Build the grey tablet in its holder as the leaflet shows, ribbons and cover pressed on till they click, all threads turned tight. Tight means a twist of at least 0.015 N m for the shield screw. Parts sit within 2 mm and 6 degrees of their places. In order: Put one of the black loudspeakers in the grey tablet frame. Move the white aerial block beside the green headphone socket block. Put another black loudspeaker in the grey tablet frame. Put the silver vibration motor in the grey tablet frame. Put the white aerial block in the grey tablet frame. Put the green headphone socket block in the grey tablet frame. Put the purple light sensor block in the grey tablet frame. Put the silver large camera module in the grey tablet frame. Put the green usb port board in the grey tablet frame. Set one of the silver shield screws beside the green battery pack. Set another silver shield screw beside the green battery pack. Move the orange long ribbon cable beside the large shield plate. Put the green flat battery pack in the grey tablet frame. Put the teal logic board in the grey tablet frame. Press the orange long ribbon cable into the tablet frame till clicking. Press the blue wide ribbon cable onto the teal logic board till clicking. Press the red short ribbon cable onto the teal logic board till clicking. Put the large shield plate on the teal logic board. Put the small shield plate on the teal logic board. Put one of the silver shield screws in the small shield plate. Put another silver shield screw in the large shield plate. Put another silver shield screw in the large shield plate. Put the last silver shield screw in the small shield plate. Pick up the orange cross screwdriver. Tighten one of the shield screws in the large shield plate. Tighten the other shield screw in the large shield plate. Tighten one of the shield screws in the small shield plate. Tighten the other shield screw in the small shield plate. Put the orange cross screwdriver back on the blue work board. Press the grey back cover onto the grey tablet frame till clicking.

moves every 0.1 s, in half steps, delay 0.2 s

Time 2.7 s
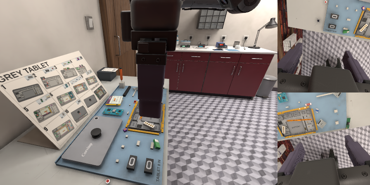C528 R515531416500600500522500598094e605483415 L502531300500600500522500598094e590487300

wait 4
R522504499498494501500 L523506501
R548510497498488504500 L548512502
R581522495498482504500e580528481 L580520503
R597524493496478505500 L596524506
R606524492495476506500 L606526506
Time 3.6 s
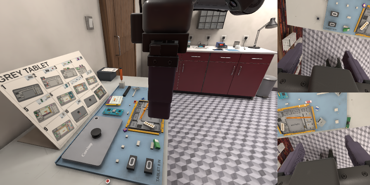C528 R520532416499600499517501598094e611485414 L507533300500600500522500598094e595488300

R608524492496476508500 L609526506
R607524493498476507500 L606526506
R607526493498474507500 L608526505
R606526492498474507500 L606526506
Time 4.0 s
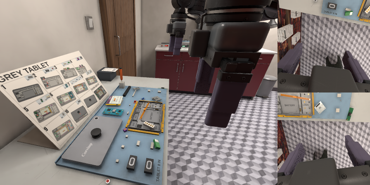C528 R542537414494600496500504600094e635490407 L529538301500600500522500598094e618490301

R607524490498476507500 L606526506
R606524492497476510500 L605526504500502500500
R607524493497476510500 L604526506503506500500
R608526492499476508500 L598524508508524504500
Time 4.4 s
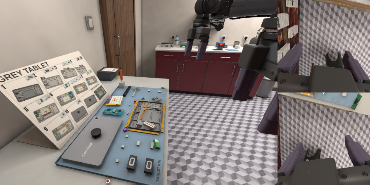C528 R566542413489599492480506598094e659487400 L553544303500600500522500598094e642485297

R606524492499476508500 L588522508512544509500
R605524494499476508500 L583522508514558512500e565450447
R606524492500474510500 L578520507515566514500e552446412
R606524492500474510500 L577518510516568518500e539432384
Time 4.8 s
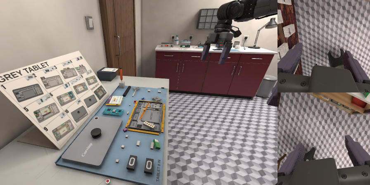C528 R590547411484598488462505592094e681476391 L575549304497600505539497592094e661475287

R602524494499478508500 L576518511514566519500e531426387
R582520494500482507500 L561514505510554517500
R558512497502486506500e538460502 L541510505508536514500
R529506499e516480491 L520506503504518509500
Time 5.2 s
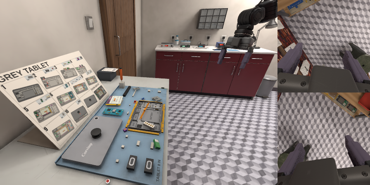C528 R613553409480597484445502583094e699463393 L592553306490598519580496560094e671461265

hold
hold
hold
hold
